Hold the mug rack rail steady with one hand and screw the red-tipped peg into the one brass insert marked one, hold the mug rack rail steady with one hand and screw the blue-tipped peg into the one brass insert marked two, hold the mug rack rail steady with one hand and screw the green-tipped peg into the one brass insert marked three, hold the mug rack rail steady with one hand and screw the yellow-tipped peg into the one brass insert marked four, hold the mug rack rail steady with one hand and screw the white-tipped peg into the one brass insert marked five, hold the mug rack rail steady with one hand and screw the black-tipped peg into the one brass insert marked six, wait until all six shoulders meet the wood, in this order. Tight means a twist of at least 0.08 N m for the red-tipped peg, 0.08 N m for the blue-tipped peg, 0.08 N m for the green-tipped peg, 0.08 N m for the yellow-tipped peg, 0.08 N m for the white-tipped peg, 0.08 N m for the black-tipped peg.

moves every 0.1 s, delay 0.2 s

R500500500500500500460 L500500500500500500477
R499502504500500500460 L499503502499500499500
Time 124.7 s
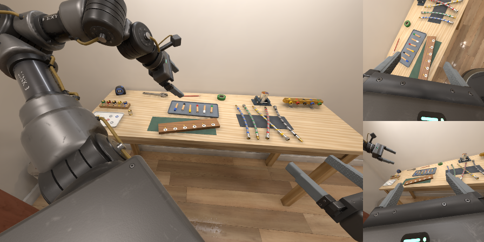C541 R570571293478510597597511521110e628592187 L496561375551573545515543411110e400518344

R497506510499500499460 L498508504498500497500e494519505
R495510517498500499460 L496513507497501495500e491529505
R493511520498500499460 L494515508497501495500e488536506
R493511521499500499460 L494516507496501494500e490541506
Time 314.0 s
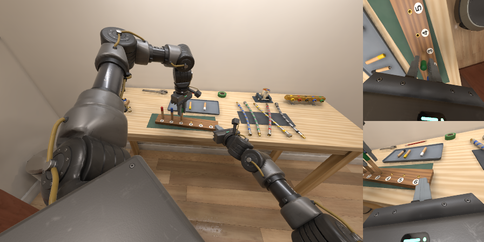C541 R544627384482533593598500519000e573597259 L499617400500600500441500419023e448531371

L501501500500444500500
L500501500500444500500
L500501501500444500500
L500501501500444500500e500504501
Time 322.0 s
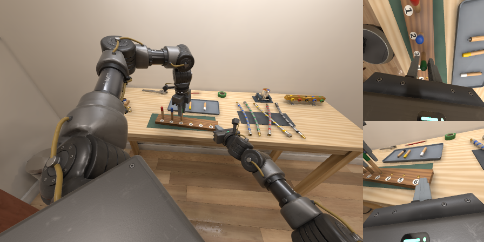C541 R544627384482533593598500519000e573597259 L498618400500600500544500590023e447535372

L500501501500443500500e500496499
L500501501500443500500
L501500501500444500500
L501501501500444500500e500504501
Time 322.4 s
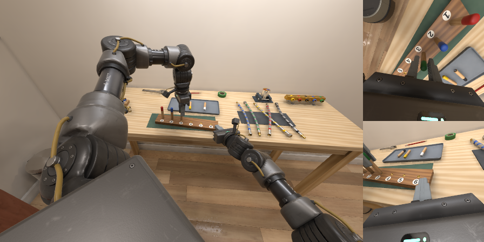C541 R544627384482533593598500519000e573597259 L498618400500600500463500593023e447535372

L500501501500444500500e500496499
L500501500500447499493
L501500500500466500500
L500501501500491500500
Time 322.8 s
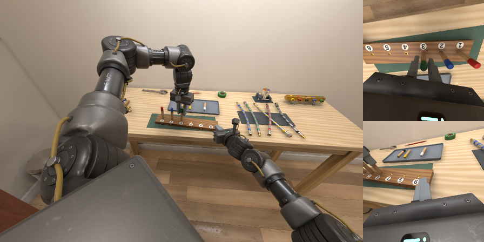C541 R544627384482533593598500519000e573597259 L499618400500600500406500535023e447535372

L501501501500521500500
L500501501500544500494e501494499
L500501501500554500500
L500501501500556500495
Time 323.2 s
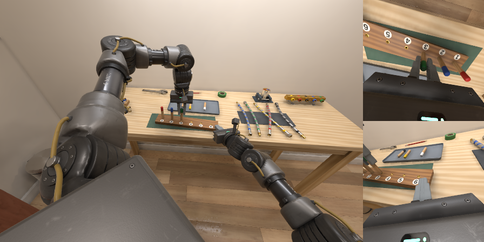C541 R544627384482533593598500519000e573597259 L499618400500600500402500519016e447536372

L501501501500557501500e504494499
L501501501500557501495
L500501501500557500500e502492498
L500501501500556500500
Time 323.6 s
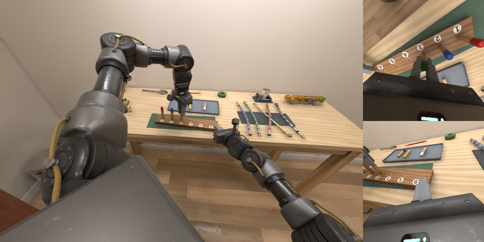C541 R544627384482533593598500519000e573598259 L499618400500600500446500584013e447533372

L500501501500556501500
L500501501500556501500
L500501501500556500500
L500501501500557500500
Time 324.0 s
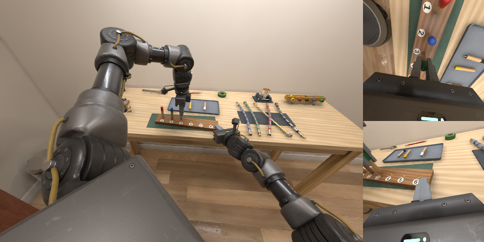C541 R544627384482533593598500519000e573597259 L499618400500600500527500596013e448530371

L501501501500557500500e500503501
L501501501500556500500
L500501501500555500500
L500501501501556500500e499503501
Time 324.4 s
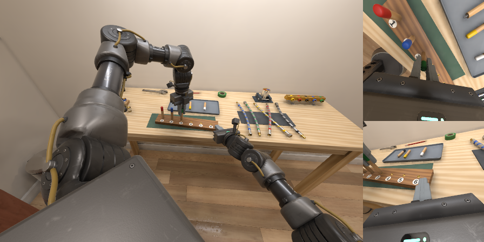C541 R544627384482533593598500519000e573597259 L499618400500600500589500545013e448530371

L500501501500557500500
L500501501500557500500
L501501501500556500500e500500500
L501501501500557500500
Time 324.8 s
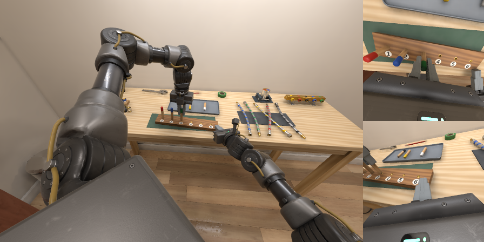C541 R544627384482533593598500519000e573597259 L498618400500600500597500475013e448531371

L501501501500557500500
L500501501500556500500e499501500
L500501501500556500500
L500501501500556500500
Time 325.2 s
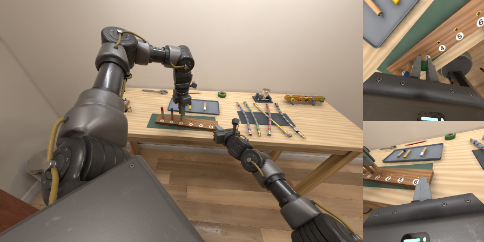C541 R544627384482533593598500519000e573598259 L499618400500600500537500407013e449530371

L501501501500556500500e499501500
L501501501500557500500
L500501501500556500500
L500501501500552500500
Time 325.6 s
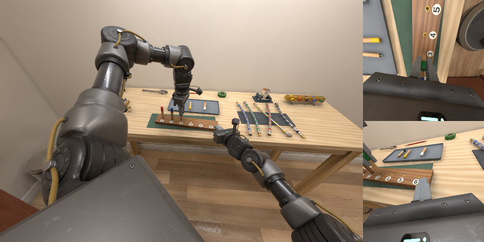C541 R544627384482533593598500519000e573598259 L499618400500600500456500410013e448530371

L501501501500533500500
L501501501500513500500
hold
hold
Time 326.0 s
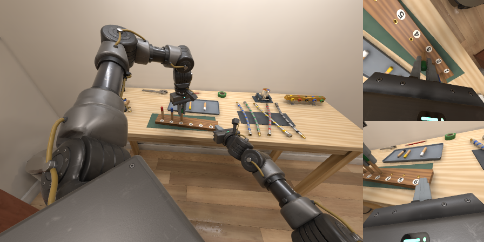C541 R544627384482533593598500519000e573597259 L499618400500600500409500459013e448529371

L500500501500499500515
L500501501500495500510
L500501501500476500500
L500501500500456500500
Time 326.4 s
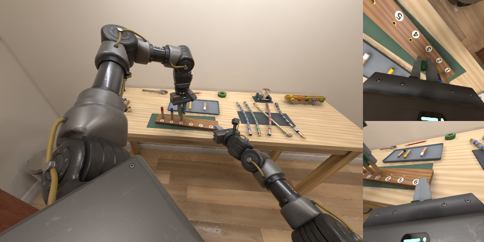C541 R544627384482533593598500519000e573597259 L499618400500600500408500461014e449529371

L501500501500446500500
L501501501500444500500
L501501501500444500500e498505501
L500501500500444500500
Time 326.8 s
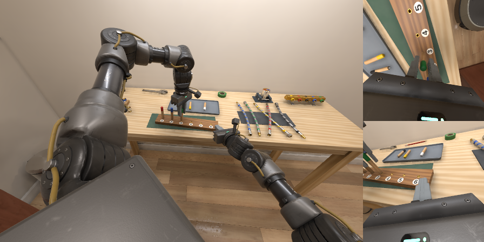C541 R544627384482533593598500519000e573597259 L499618400500600500442500419023e448531371

L500501501500444500500
L500501501500444500500
L501501501500444500500e498502500
L501500500500444500500
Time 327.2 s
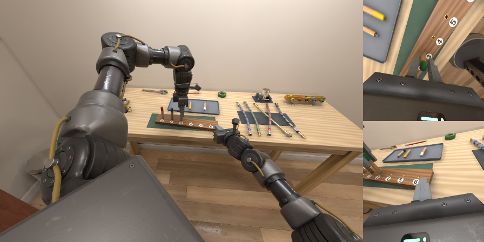C541 R544627384482533593598500519000e573597259 L499618400500600500521500402023e447534372

L501500500500444500500
L500501501500443500500e500500500
L500502501500443500500
L501500501500444500500e500500500
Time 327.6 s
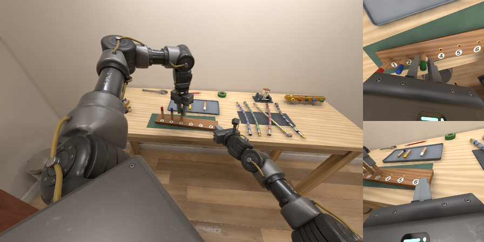C541 R544627384482533593598500519000e573597259 L499618400500600500586500449023e447536372

L500501500500444500500
L501501501500444500500e500496499
L500501501500444500500
L501500501500444500500
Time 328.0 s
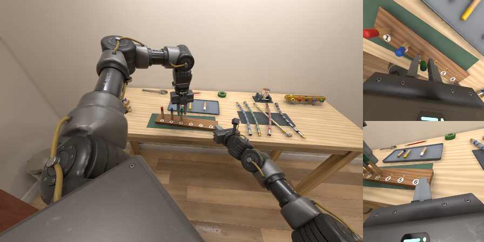C541 R544627384482533593598500519000e573597259 L499618400500600500596500530023e446536372

L500501500499443500500e501499500
L500501501499444500500
L501500501500444500500e501499500
L500501500500444500500
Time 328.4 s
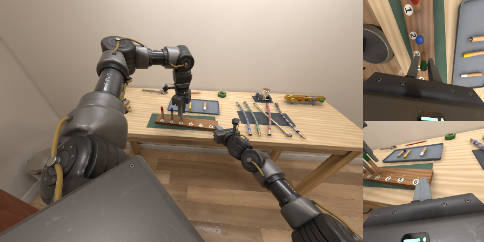C541 R544627384482533593598500519000e573597259 L498618400500600500543500590023e447535372

L501501501500444500500e502498500
L500501501500444500500
L501500501500443500500e500501500
L500501500499443500500
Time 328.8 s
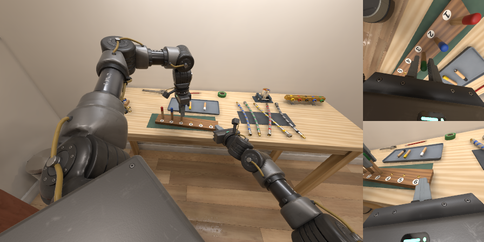C541 R544627384482533593598500519000e573597259 L499618400500600500463500593023e447536372

L500501501500443500500e499501500
L500501501500448500493e501498500
L501500501500467500500
L501501500500490500500
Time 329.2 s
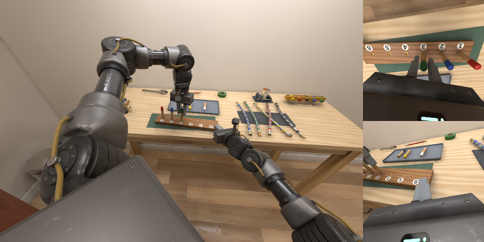C541 R544627384482533593598500519000e573597259 L498618400500600500406500534023e447536372

L500501500500520500500e500496499
L500501501500544500494
L501500501500555500500
L501500501500557500495e502494499
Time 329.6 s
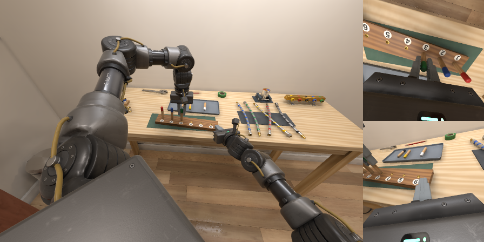C541 R544627384482533593598500519000e573597259 L498618399500600500402500518016e447535372

L501500501500557500500
L501500501500556500495
L501500501500557500500e503494499
L501500501500557500500
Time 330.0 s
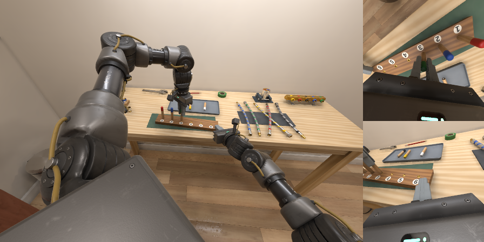C541 R544627384482533593598500519000e573597259 L499618400500600500446500584013e447533372

L500500500500556500500
L500500500500556500500
L500500500500556501500
L501500500500557501500
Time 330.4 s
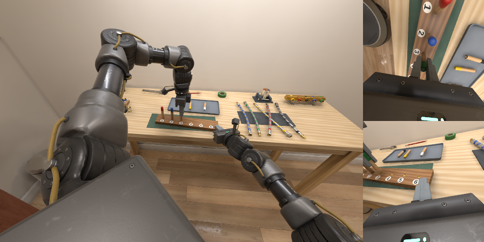C541 R544627384482533593598500519000e573597259 L499619400500600500526500597013e448531371

L501500501500557500500e500503501
L501500501500557500500
L500501501500556500500
L500500500500556500500e500501500
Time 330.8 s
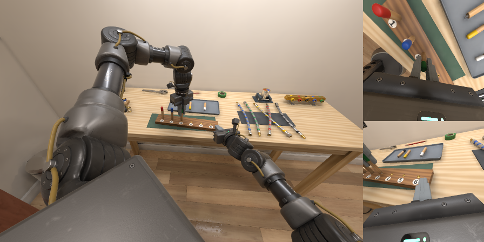C541 R544627384482533593598500519000e573598259 L499619400500600500589500545013e448531371

L500500501500556500500
L501500501500556500500
L501500501500557500500e500500500
L500500501500556500500
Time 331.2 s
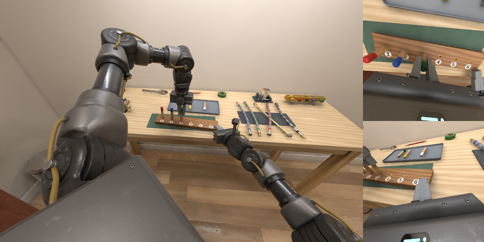C541 R544627384482533593598500519000e573598259 L498618400500600500597500475013e448531371

L500501501500556500500
L500500501500556500500e499501500
L500500501500556500500
L500501501500556500500
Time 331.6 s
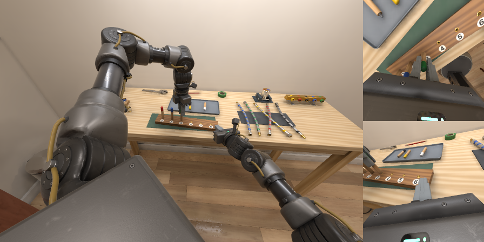C541 R544627384482533593598500519000e573597259 L499618400500600500546500411013e448530371

L500500501500557500500e499500500
L500500501500557500500
L500500501500556500500
L500500501500552500500
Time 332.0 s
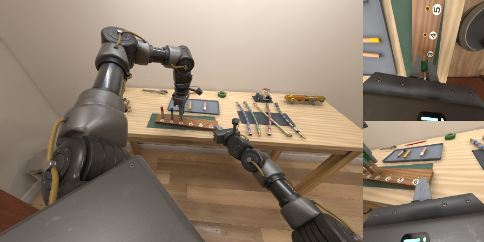C541 R544627384482533593598500519000e573597259 L499618400500600500466500406013e448530371

L500500501500533500500
L500500501500513500500
hold
hold
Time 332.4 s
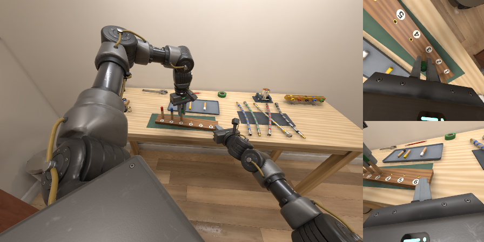C541 R544627384482533593598500519000e573597259 L498619400500600500409500459013e448530371

L500500501500499500514
L500500501500495500510
L500500501500476500500
L501501500500456500500
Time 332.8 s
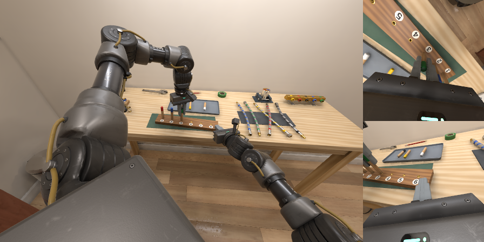C541 R544627384482533593598500519000e573597259 L499619400500600500408500460014e448529371

L501501500500446500500
L500501501500444500500e499504501
L501501501500444500500
L501501500500444500500
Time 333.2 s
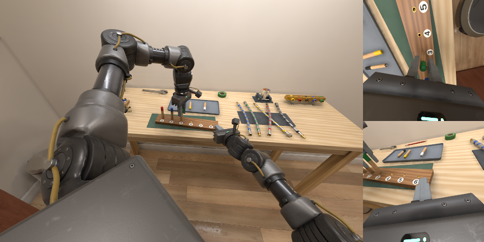C541 R544627384482533593598500519000e573597259 L499618400500600500450500413023e448532371

L500501501500444500500
L500501501500443500500
L500501500500444500500e499504501
L501501500500445500500
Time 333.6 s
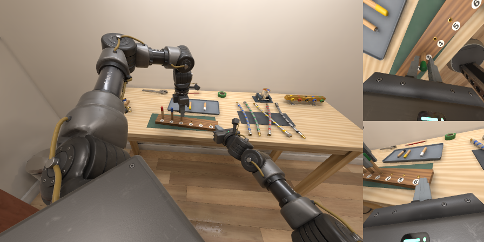C541 R544627384482533593598500519000e573597259 L499618400500600500520500402023e447534372

L501501501500444500500
L500501501500444500500e500497499
L500501501500444500500
L501500501500444500500
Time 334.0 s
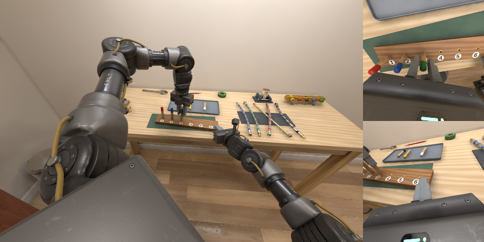C541 R544627384482533593598500519000e573598259 L499619400500600500591500458023e447537373

L500501501500444500500e499501500
L500501501500443500500e500495499
L501500500500444500500
L501500500500444500500
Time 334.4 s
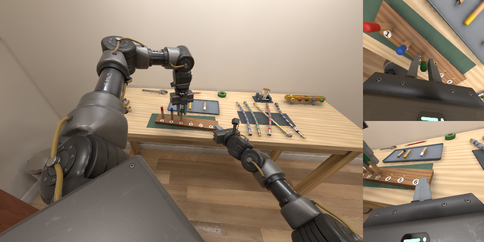C541 R544627384482533593598500519000e573597259 L498619400500600500592500539023e447536372

L500501501500444500500e500501500
L500501501500443500500e501496499
L501501501500444500500
L501501500499444500500
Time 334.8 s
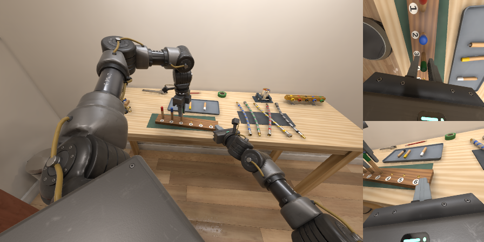C541 R544627384482533593598500519000e573597259 L498619400500600500534500594023e447536372

L500501501499443500500e500499500
L500501501500444500500
L500500501500444500500e500499500
L500501500500444500500
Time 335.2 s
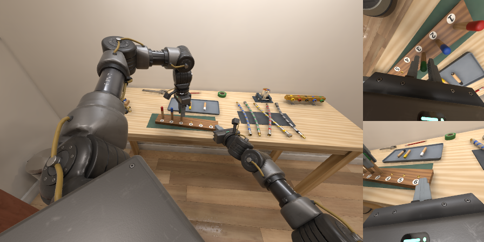C541 R544627384482533593598500519000e573598259 L499619400500600500453500588023e447536372

L501501501500444500500
L500501501500447500493e500501500
L500501501500466500500
L501500500500490500500
